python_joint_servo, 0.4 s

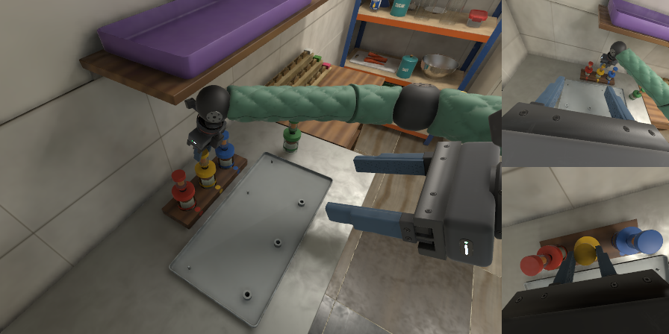R joints 72 27 -70 69 58 -78 39, 1042 -179 170, 34 0 -94, 0 -100 0, 38. L joints 126 29 -109 141 51 -88 115, 605 8 487, 88 -3 -47, -3 -100 1, 75. Torso joints 762. Base. Camera 599 232 725, 37 -57 -73, -84 -54 -1
right.servo_j([1.256, 0.480, -1.228, 1.212, 1.017, -1.367, 0.684])
right.gripper.move(0.038)
left.servo_j([2.208, 0.514, -1.896, 2.463, 0.886, -1.527, 2.012])
left.gripper.move(0.075)
torso.move(0.762)
base.move(0.000, 0.000, 0.000)

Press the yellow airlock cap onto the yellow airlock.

right.servo_j([1.256, 0.477, -1.228, 1.207, 1.018, -1.365, 0.682])
right.gripper.move(0.053)
